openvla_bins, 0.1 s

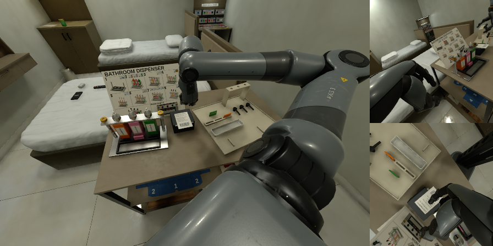R 1 -124 564, -33 -7 94, 31 93 18, 38, tips 17 9 124, 27 84 125, 6 43 74, -13 40 66. L -629 64 294, 34 58 74, -15 81 -57, 12, tips 17 -26 124, 25 -67 125, 6 -44 75, -13 -40 66. Base. Head -38 48. Camera 565, 0 -67 -74

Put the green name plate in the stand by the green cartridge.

139 124 131 134 128 105 103 128 128 128 128 128 128 128 128 128 128 128 128 128 128 128 128 128 128 33 128 128 128 128 128 128 128 128 128 128 128 128 128 128 128 128 128
